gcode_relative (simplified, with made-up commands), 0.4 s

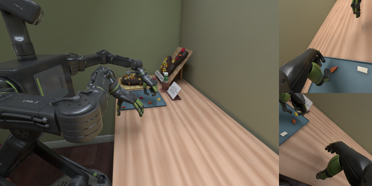R 400 71 87, -1 0 -100, 98 20 -1, 88, tips 15 -5 124, 21 98 125, 4 98 126, -12 99 122, -28 99 105. L 487 326 54, 9 -6 -99, -83 54 -11, 12, tips 17 -28 106, 17 -66 108, 7 -44 74, -10 -40 66, -21 -40 59. Base. Camera 538 -524 461, -13 90 -41, 99 13 -4

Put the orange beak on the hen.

T2 G91 G1 X0.0 Y2.1 Z-22.7 A-0.1 B0.1 C0.5 S12.6
